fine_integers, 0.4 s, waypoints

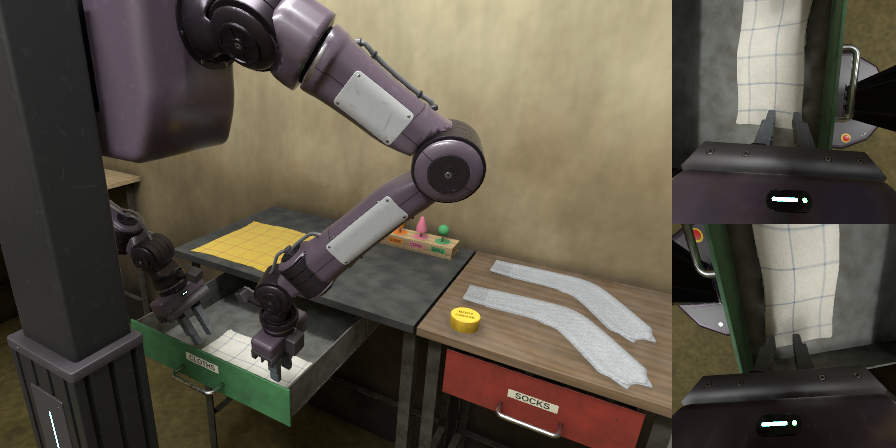R 174 -157 733, 18 14 -97, 98 -1 18, 24. L 176 58 734, 19 -37 -91, -98 1 -21, 24. Base. Camera -430 -634 1327, 80 48 -36, 51 -86 1
17362,-15730,73325,21789,21921,3522,2422,17575,5758,73439,20378,-21428,6151,2411,0,0,0

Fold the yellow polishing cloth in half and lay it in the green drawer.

24462,-13093,79409,22644,22841,3978,2922,23909,10070,79131,20545,-21470,5555,2911,-12,0,0
